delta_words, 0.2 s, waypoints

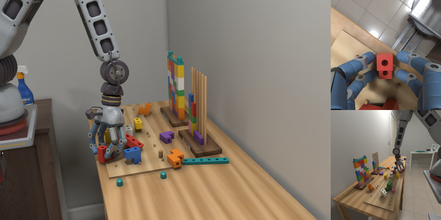R -204 510 1016, -16 97 -20, -79 0 62, 35, tips 18 -26 146, 18 26 146, -18 26 147, -18 -26 146. Camera 1386, -1 35 94, 100 4 0

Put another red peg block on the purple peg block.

R right 0 close 8t500504500i500495500m500494499r500504500
